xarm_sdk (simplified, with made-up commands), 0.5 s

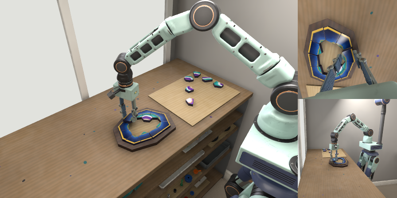R 599 148 58, -1 -1 -100, 99 14 -1, 45. Base. Camera 41 708 754, 49 -63 -61, -79 -61 -1
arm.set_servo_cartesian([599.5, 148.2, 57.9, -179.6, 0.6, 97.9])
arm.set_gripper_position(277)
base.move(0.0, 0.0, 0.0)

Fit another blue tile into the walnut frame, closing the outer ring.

arm.set_servo_cartesian([601.6, 148.5, 45.7, -179.7, 0.6, 97.9])
arm.set_gripper_position(242)
